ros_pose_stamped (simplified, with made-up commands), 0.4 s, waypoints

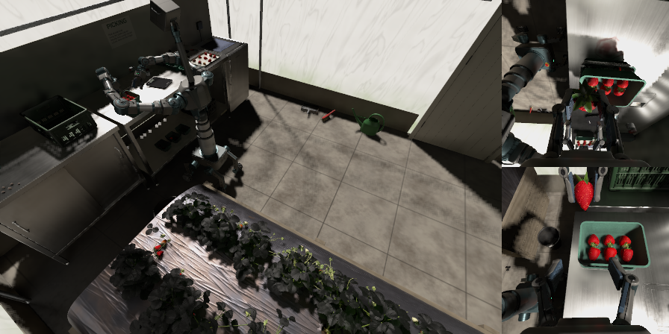R 502 154 356, 0 71 -71, 100 0 0, 76. L 504 301 370, 0 -30 -95, 100 -2 0, 38. Base. Camera -1147 1292 1360, 30 -58 -76, -89 -45 -1
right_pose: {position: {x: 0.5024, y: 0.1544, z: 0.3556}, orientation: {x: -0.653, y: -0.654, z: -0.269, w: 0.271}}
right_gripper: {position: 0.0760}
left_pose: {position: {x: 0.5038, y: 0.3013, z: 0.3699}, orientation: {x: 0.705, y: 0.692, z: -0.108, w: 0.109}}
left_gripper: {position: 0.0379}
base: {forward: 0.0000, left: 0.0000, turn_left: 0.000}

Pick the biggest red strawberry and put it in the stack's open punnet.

right_pose: {position: {x: 0.5016, y: 0.1553, z: 0.3558}, orientation: {x: -0.653, y: -0.654, z: -0.269, w: 0.270}}
left_pose: {position: {x: 0.5031, y: 0.3022, z: 0.3701}, orientation: {x: 0.705, y: 0.692, z: -0.110, w: 0.109}}
left_gripper: {position: 0.0370}
base: {forward: 0.0465, left: -0.0063, turn_left: -0.039}
